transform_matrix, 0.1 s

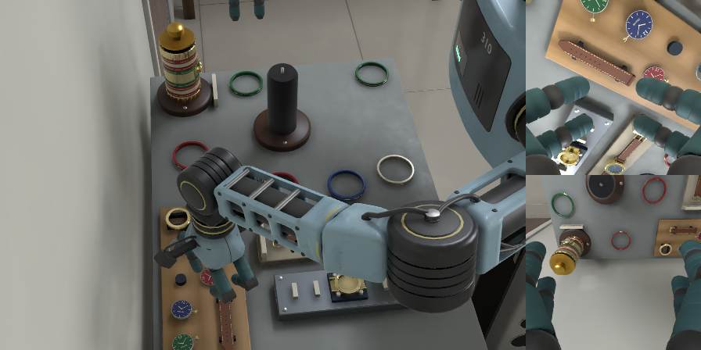R 451 -160 363, 0 0 -100, 0 100 0, 112, tips 19 -66 131, 19 66 131, -19 66 131, -19 -66 131. L 531 205 105, 3 4 -100, 48 -88 -2, 33, tips 19 24 110, 19 -25 111, -19 -25 111, -19 25 110. Base. Camera 508 799 1057, -5 -64 -77, -99 10 -2
right matrix: -1.000 0.001 -0.001 0.451 0.001 1.000 0.000 -0.160 0.001 0.000 -1.000 0.363; gripper: 0.112; thumb: 0.019 -0.066 0.131; index: 0.019 0.066 0.131; middle: -0.019 0.066 0.131; ring: -0.019 -0.066 0.131
left matrix: 0.876 0.480 0.034 0.531 0.479 -0.877 0.040 0.205 0.049 -0.019 -0.999 0.105; gripper: 0.033; thumb: 0.019 0.024 0.110; index: 0.019 -0.025 0.111; middle: -0.019 -0.025 0.111; ring: -0.019 0.025 0.110
base: 0.000 0.000 0.000

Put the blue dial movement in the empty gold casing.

right matrix: -1.000 0.001 -0.002 0.451 0.001 1.000 0.001 -0.160 0.002 0.001 -1.000 0.363
left matrix: 0.791 0.609 0.062 0.566 0.607 -0.793 0.052 0.195 0.081 -0.003 -0.997 0.058; gripper: 0.014; thumb: 0.019 0.019 0.106; index: 0.019 -0.016 0.106; middle: -0.019 -0.016 0.106; ring: -0.019 0.016 0.106
